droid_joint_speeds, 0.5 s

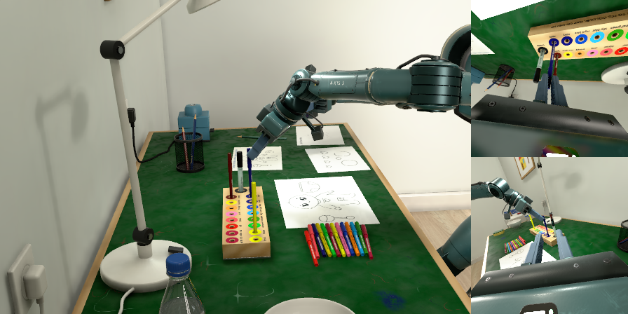R joints 30 54 -32 104 -48 29 -68, 539 -164 178, 54 84 0, 84 -54 -1, 26. L joints 104 29 -107 83 80 -49 38, 645 96 148, 57 -24 -79, 39 92 0, 8. Torso joints 266. Base. Camera 624 1404 594, 5 -94 -33, -100 -3 -4

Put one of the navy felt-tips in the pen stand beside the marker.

[0.00, 0.00, 0.00, 0.00, 0.00, 0.00, 0.00, 0.76, -0.02, 0.00, -0.02, 0.00, -0.02, 0.03, 0.02, 1.00, -0.001, 0.000, 0.000, 0.000]
